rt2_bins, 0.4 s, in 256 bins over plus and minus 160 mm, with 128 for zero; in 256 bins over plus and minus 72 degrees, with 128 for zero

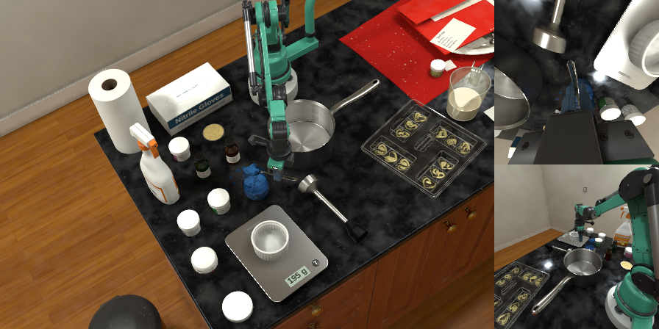R 321 -187 102, -5 -5 -100, 65 -76 0, 6. Camera 1038 -574 1314, -53 23 -82, 52 85 -10

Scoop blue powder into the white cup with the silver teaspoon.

0 135 127 128 127 126 131 254
